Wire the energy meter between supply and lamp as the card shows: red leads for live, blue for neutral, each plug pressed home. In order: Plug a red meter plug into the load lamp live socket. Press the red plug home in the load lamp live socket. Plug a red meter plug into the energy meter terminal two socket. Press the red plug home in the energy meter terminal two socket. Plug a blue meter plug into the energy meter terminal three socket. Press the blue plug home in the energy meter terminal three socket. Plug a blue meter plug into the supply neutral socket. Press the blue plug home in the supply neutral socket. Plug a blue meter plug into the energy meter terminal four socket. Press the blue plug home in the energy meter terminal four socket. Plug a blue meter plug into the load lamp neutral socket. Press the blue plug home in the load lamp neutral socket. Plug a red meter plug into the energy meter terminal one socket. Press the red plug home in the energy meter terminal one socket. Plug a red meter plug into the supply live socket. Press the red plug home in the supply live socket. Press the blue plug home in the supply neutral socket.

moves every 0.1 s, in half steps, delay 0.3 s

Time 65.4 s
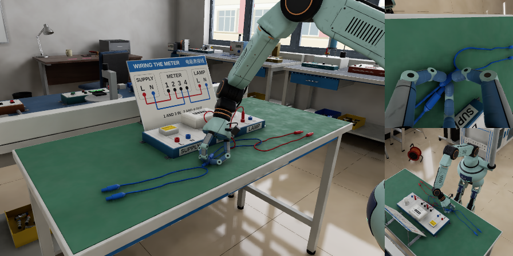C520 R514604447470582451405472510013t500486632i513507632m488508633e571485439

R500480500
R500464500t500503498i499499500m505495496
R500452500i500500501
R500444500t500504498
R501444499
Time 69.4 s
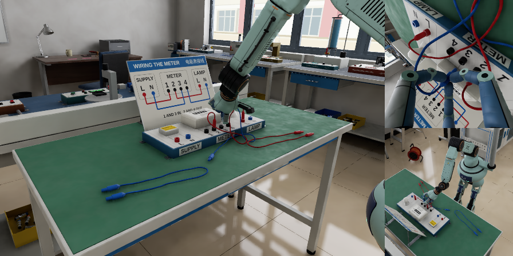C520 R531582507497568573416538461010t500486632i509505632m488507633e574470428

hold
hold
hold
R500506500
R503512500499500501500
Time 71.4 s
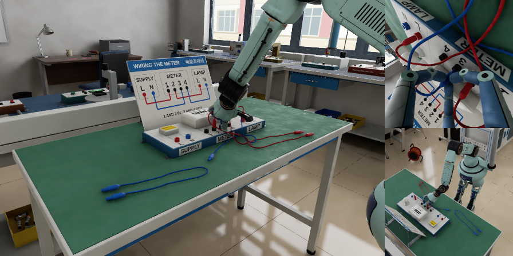C520 R531589507497568573416538462010t500485632i509505630m487507632e571474431

hold
Rt500505497
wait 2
R500508500
R500510500t500504498i499499500m506496496
Rt500501499i499500500m502499499
Rt500499500i501501500m499501500
Rt500497500i503502500m497502500
Rt500495500i506503500m495503500
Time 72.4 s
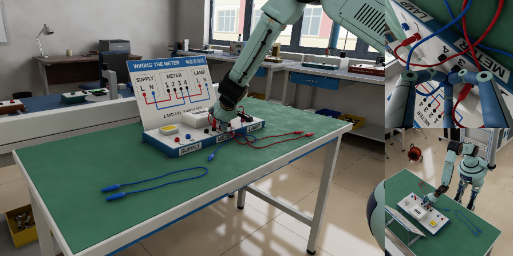C520 R531589507497568573416538462009t500485632i507504629m487507632e571475431

Rt500493500i509505502m494504500
Rt500496500i508505503m496502500
Rm499501500
Ri503502502
Ri502501501
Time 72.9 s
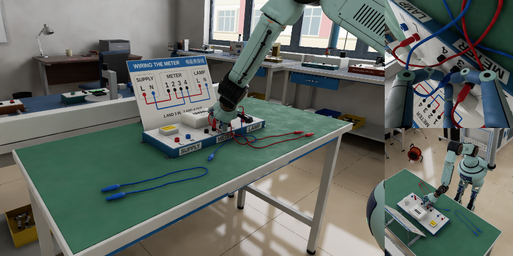C520 R531590507497568573416538462020t500480632i512507630m483510632e571475431

hold
R501500501490496495500
R500500503478492491500
R500498506469488488500
R500500506464486487500
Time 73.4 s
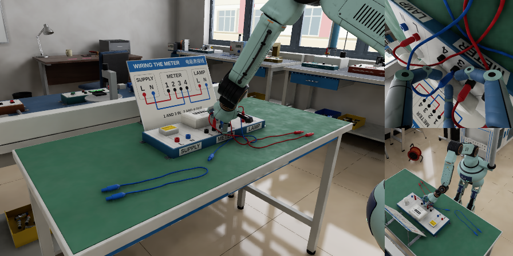C520 R531590507497569572416538461026t500478632i517510632m482511632e571475431

R498500507462484489500
R498498507462482489500
R500498506462482489500
R498500504459480491500
R498502504458478493500
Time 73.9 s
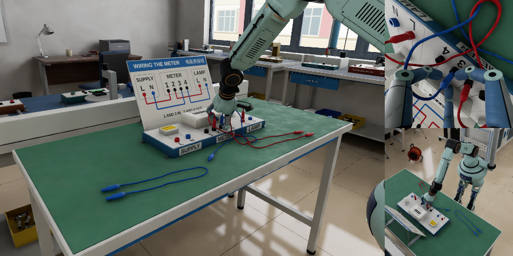C520 R531590508498587548426531441027t500478632i518511632m482511632e575474434

R498502504458478493500t500501500i499500500m501500500
R498500504462480494500t500505500i496498500m504498500
R498498504468482497500
R500500503477488499500t500504500i496497500m504497500
Rt500503500i496497500m504497500
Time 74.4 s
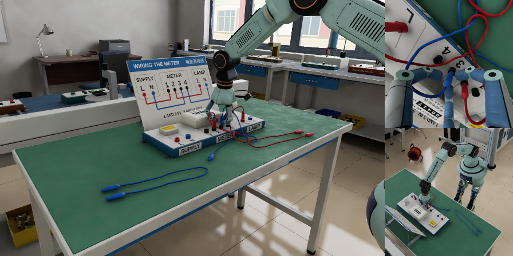C520 R531590509500599513441510420026t500479632i518511632m482511632e578481443

Rt500503500i496497500m504498500
Rt500504500i496498500m504498500
Rt500499500i500501500m504498500
Ri501500499m504497500
Rt500501499i498498498m501499499
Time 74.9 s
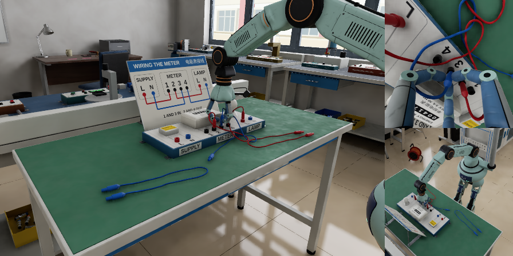C520 R530590509500600500447500415013t500485632i512507633m488507632e578488448

Rt500504498i494497497m503498497
Rt500505498i493496496m504498496
R499500499509500497500t500508496i489494493m509495493
R499500496520500492500t500512492i484491487m514492488
R497504494519500494500t500513491i482489485m516491486
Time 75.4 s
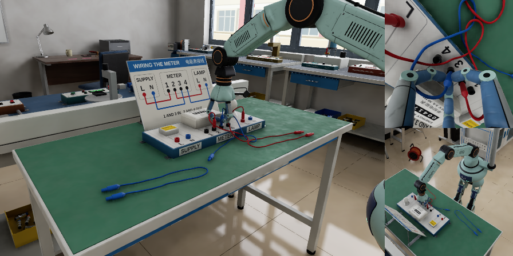C520 R530590509500600500447500416010t500486632i512507632m490505632e578488447

R499510499
R501514501503500500500t500513491i481489484m517490485
R501520501t500514490i479487482m519489483
R501524501t500516488i477486479m521488480
R500526503i476486478m522488479
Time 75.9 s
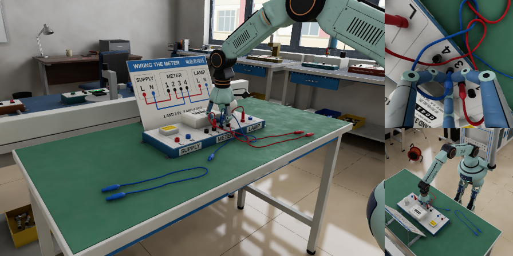C520 R530591508503599511447511416008t500488631i511507632m491505631e576485444

R500522503
hold
R500516503
R500508503
R500504503
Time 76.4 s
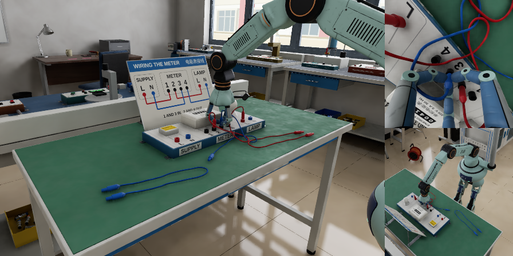C520 R530592508503599512447511416008t500488631i511507632m490505631e576485444

R500500503
R500498503
hold
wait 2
Rt500510492i483489485m515491486
Rt500500498i496497495m503499496
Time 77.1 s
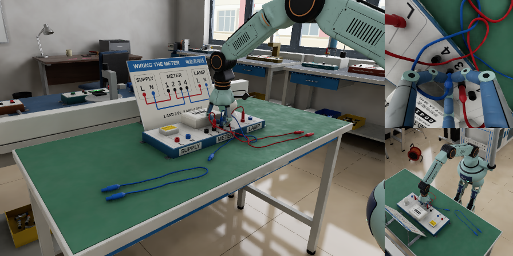C520 R530592508504599511447511416008t500488631i511507632m490505632e576485444

Rt500493501i504502500m494504500
Rt500493502i506503501m492505501
Rt500493502i506503501m492505502
Rm496502502
Rt500497501i501500500m499500501
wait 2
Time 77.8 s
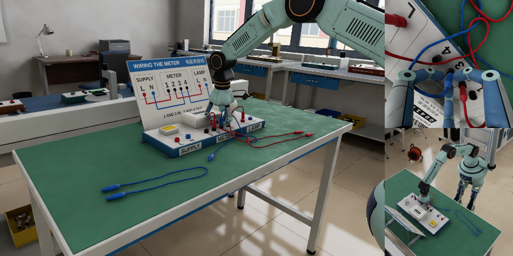C520 R530592508504599511447511416021t500481632i516510633m484509632e576485444

R501496501t500501500
R500478500
R501458499
R501442499497504500500
R499432496491510503500
R495426480483520508500
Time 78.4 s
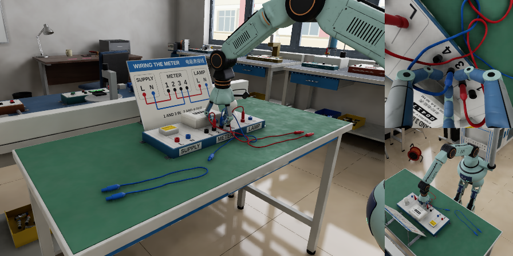C520 R530590508503599511447511416024t500480633i517510632m483510633e577484444

R493426463477528511500t500501499
R489448442471534510500
R486472426469536507500
R484494419467536506500
R483512417467536506500
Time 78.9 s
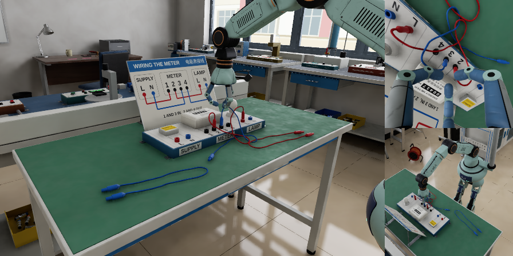C520 R529571504499600501435500424023t500480633i517510632m483509633e581476441

R483526420466536504500
R484538424465536500500
R485554432463534499500
R487566442463532499500
R490576457468530497500
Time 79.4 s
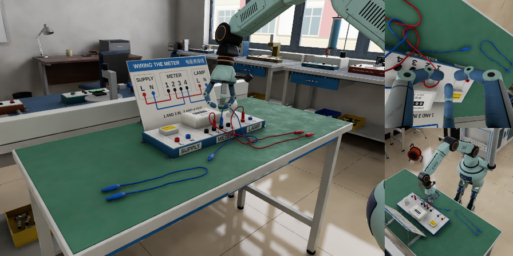C520 R525570482489596474414478454023t500481632i517510632m483509633e582472438

R493576471472526496500
R494562481479518498500
R496544490487510498500
R499522496494504500500
hold
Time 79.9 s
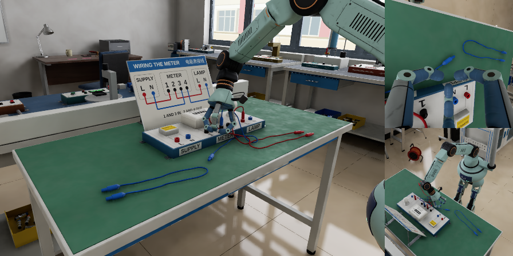C520 R521587467480585451405471489023t500481632i517510632m483509633e578483444

hold
hold
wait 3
R503502483
R504506469
R498520469500498500500
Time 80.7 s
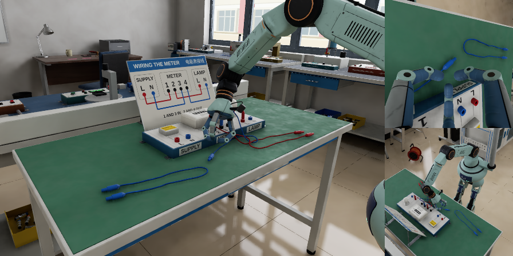C520 R520593466478582447404471495023t500481632i517510632m483509633e577488446

R491536473499496499500
R486542483
R488538490
R492528494
R492522497t500504500i496498500m504497500
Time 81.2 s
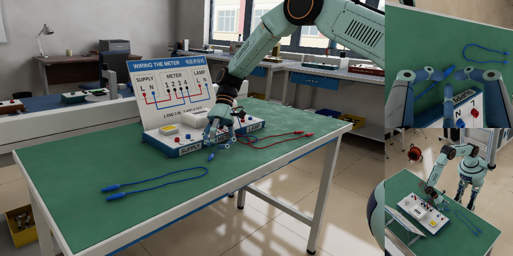C520 R520597459479582446404471493023t500481632i517510632m483509633e575488445

R494512500
Rt500504500i496498500m505498500
R500506500t500499501i496498500m500500499
R499508499500500500500i496498500m499500499
Rt500499500i500499500m500499499
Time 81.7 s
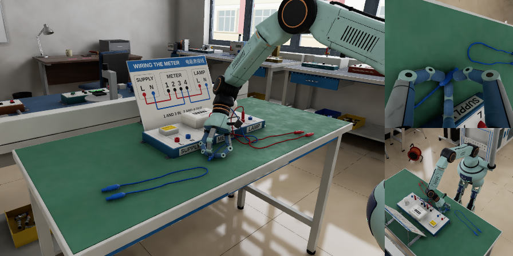C520 R518604458479582446404471493016t500484632i515508633m487507633e572492445

Rt500502499i497499498m504497498
Rt500504498i496498497m506496497
R500506500m505497498
R500498500t500503499
R500488500i496498499m505496497
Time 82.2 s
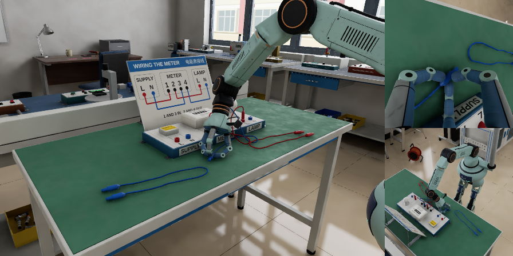C520 R518604458480582446404472493013t500484632i513507632m489507632e572492445

R500472500t500504498m506494496
R500458500i499500501m504495497
R500446500m504495496
R500442500
R500446500m504494496
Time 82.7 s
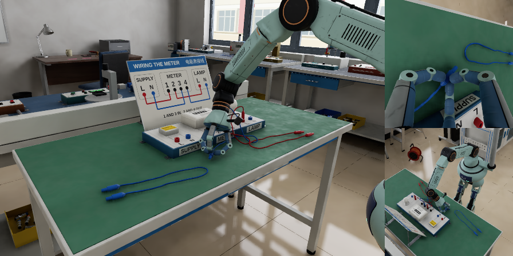C520 R518600458480582446404472493010t500485632i509505630m490508633e573490444

R500456500
R500474500
hold
Ri501500501m504493495
R500500500
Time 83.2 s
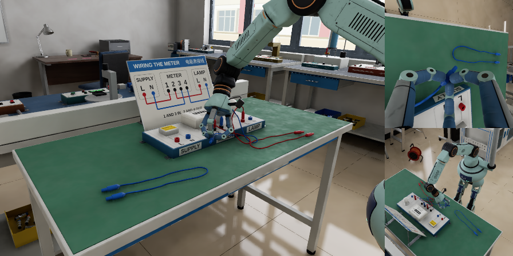C520 R518586458479582446404472493010t500485632i509505631m490508633e576481441

R500496500503500500500
R497478503516498499500
R491458505530496500500
R486444508541494497500
R483438511548494496500
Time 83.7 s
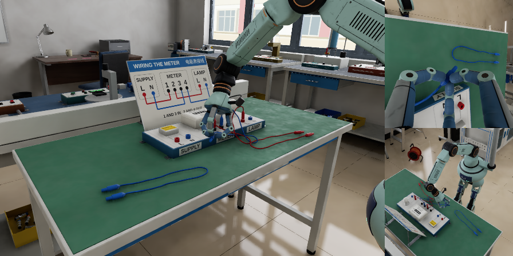C520 R518585458480583448404472492010t500485632i509505631m490507633e576480441

R480442516551494496500t500505496m505492494
R478448520550494495500t500506496
R472458526551492493500i499499500m506492493
R466466529553492492500
R462478533553494492500
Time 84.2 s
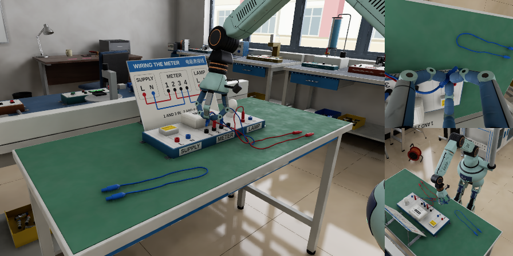C520 R514571463484598485405481477010t500485632i510505631m489507633e579463427

R460488537553494492500
R460502537551494491500
R462518535551494491500
R468540527553494489500i500500501
R477556519551494488500
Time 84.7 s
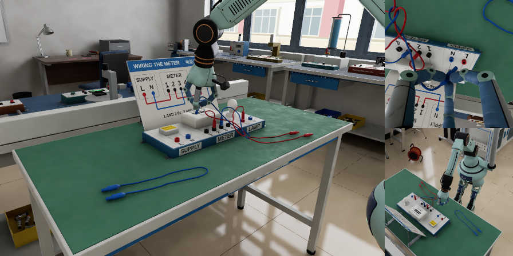C520 R504564473491595531406502466010t500485632i509505631m489507633e576460417

R487562509547496489500
R494562503543496490500
R497552500527498494500
R499542499513500499500
R501526501m506493494
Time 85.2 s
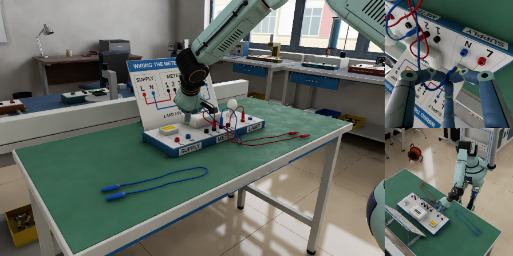C520 R498576479497573568409527467010t500485632i510505632m489507633e563471414

Rt500504497i501501500m505494495
hold
hold
hold
hold
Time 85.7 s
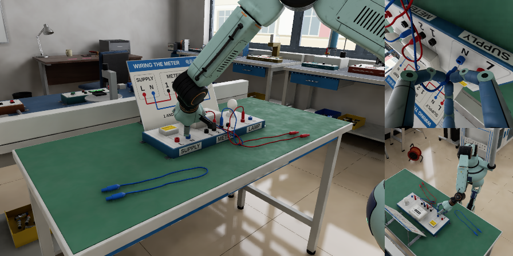C520 R498583479497567574410530469010t500485632i510505632m489507633e557479413

hold
R501506499502500496500
R501512499503500494500t500504498m505495496
R501514499502500496500m505494495
R503512500502500496500
R501510501
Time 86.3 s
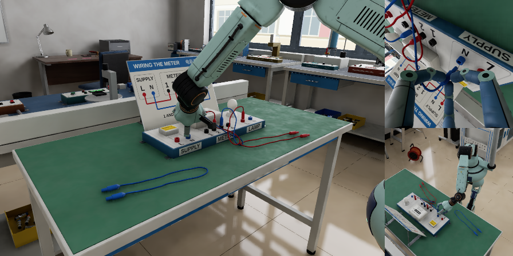C520 R498583479498566575410532470011t500485632i510506632m489507633e557479413

R497508503m504495496
R497506506m505494495
R497504506
R497506503
R500508500
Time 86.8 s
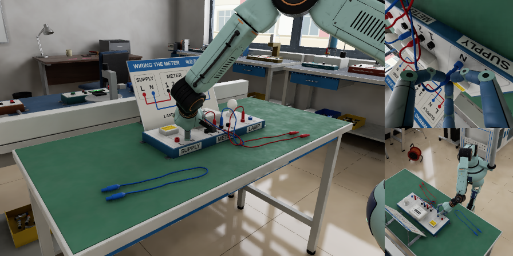C520 R498586480500566576411535470011t500485632i511506632m489507633e555482413

R501508499
R501510499i497499498m505495496
Ri497498498
Ri496498498m507495495
Rt500505497i497498498m508495494
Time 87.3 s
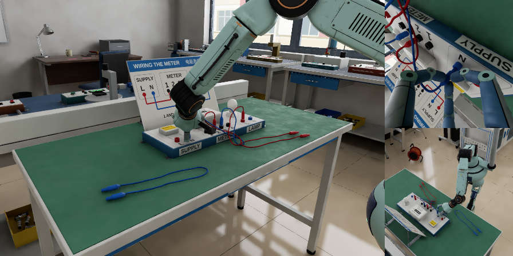C520 R498588480500565576411535470011t500485632i510506632m488507633e555484414

Rt500506497m508494494
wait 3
R502504496
hold
R502506496
R501506499
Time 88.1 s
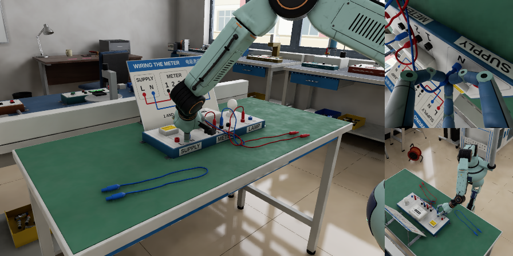C520 R498588480500565576411535470009t500485632i507504630m488506633e555484414

hold
R500506500
hold
hold
hold
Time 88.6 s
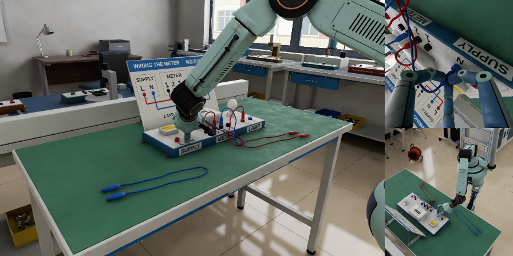C520 R498589479500565576411535470008t500485632i506504629m488506633e554484413

Rm509495494
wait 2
Rt500503498m504497497
Rt500499500m500499500
Rt500498500i502501500m498501500
Rt500496500i504502500m496502500
Rt500493501i509505502m493504500
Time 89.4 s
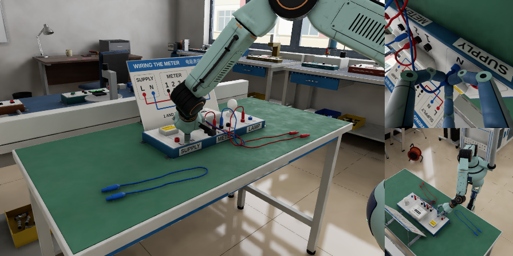C520 R498589479500565576411535470008t500485632i506503629m488507633e554484413

Rt500494500i509506503
Rt500498500i508505503m497502500
Ri505503502
hold
hold
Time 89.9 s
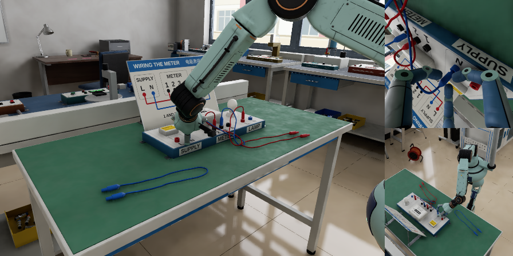C520 R498589479500566576411535470024t500477633i514508631m481510633e554484414

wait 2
R501500501494498497500
R500500503483492491500
R500500506471486486500
R501500507461482484500
R498500507458480484500
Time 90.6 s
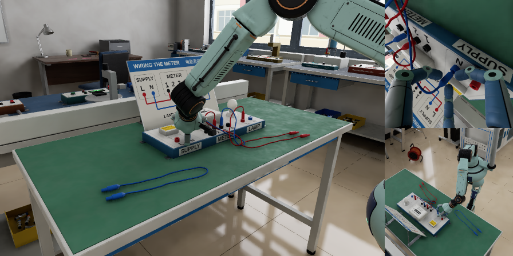C520 R498589479500568573412535468027t500478633i518510632m481511633e555484414

R498500507458478487500
R498500507458476487500
R498500507457476489500
R500502506456474491500
R501500507456474494500
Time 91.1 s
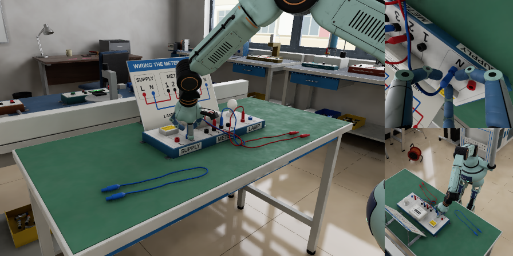C520 R498590480500589545425530441027t500478633i518511632m481511633e559481420

R501500507459476494500t500506500i496498500m505497499
R500502506465478497500
R498502504475484499500t500505500i496498500
Rt500499500i496498500m504498500
Ri496498500m504498500
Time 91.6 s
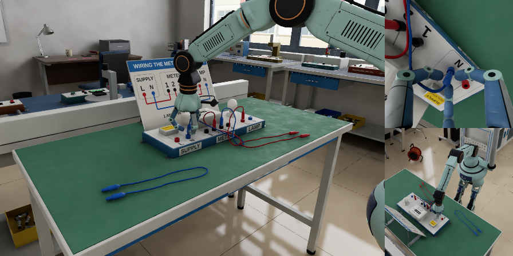C520 R498590481501600508443507418022t500482632i516510632m483509633e562488430

R501502499i496497500m504498500
Ri496497500m504498500
Ri496497500m504498500
Rt500501500i500499500m501500500
Rt500504499i497498498m503498498
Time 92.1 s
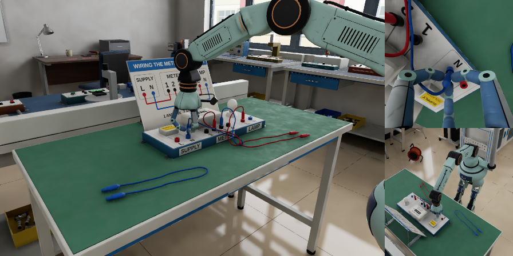C520 R498590481500600501447501415012t500482632i511506632m489506632e562493434

Rt500506497i494497495m506497495
R501500499507498499500t500509495i489494491m511494491
R500500494523500498500t500513492i483490486m516490486
R499502493526500498500t500514491i481489484m518489484
R499508496t500513492i482489485m517490486
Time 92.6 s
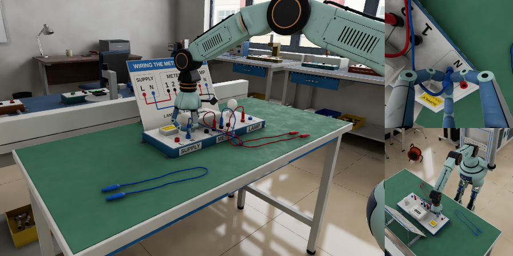C520 R498590481501600501447501415010t500484632i510506633m491506632e562493434

R500514500504500499500
R501520501t500513491i481489483m518489484
R501524501t500515490i479488481m520488482
R501526501t500516488i477487478m522487479
R500522503t500517488i476486477m523487478
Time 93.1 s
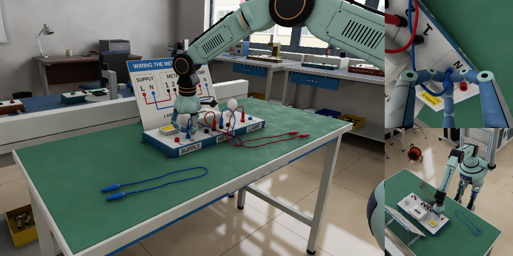C520 R498591480502599515447513416008t500486632i510506632m491505632e561488429

hold
R501516501
R501508501
R501504501
R501500501
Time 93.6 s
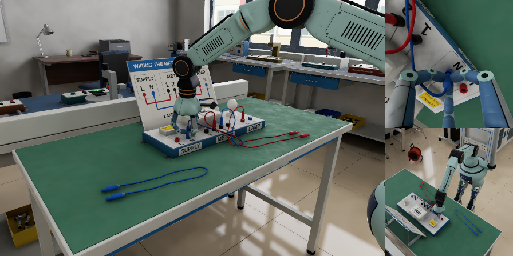C520 R498592480502599515447513416008t500486631i510505632m491505632e561489429

R501498501
R500498503
hold
hold
Rt500515489i478487479m521487480
Rt500508495i488493489m511493490
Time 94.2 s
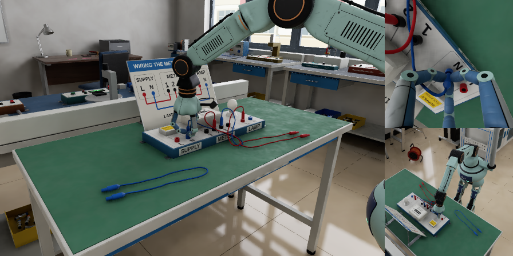C520 R498592480502599514447513416008t500486631i510506633m491506632e561489429

Rt500498499i501501497m497501498
Rt500495501i506503499m492504500
Rt500495501i507504500m491504501
Rt500496501i507503501
Rt500497501i503501501m498501501
hold
Ri499500500
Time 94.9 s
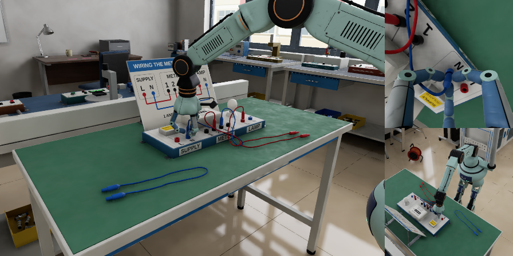C520 R498592480502599515447513416018t500482632i514508632m486509632e561489429

hold
R500488500
R500468500
R501448499499502501500
R500436497497506503500t500501500
R492426488494516508500
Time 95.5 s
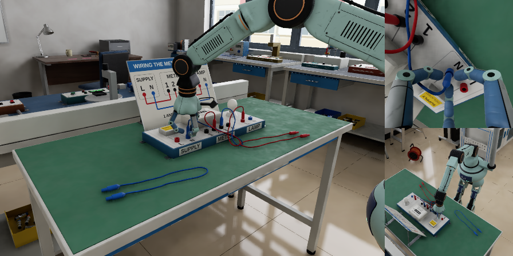C520 R498591480502599515447513416023t500480633i517510632m483510633e561488429

R483420472491530514500
R473428451487538518500
R463452431484540518500
R457478422482542516500
R453496421482542516500
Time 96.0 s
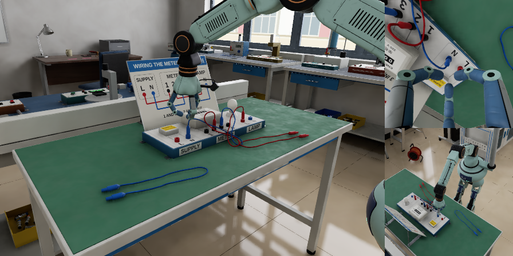C520 R496573477497599511436507423023t500480633i517510632m483510633e565478426

R455506422480542516500
R455508422477542516500
R456508423475542515500
R457508422477540513500
R456508423476540512500
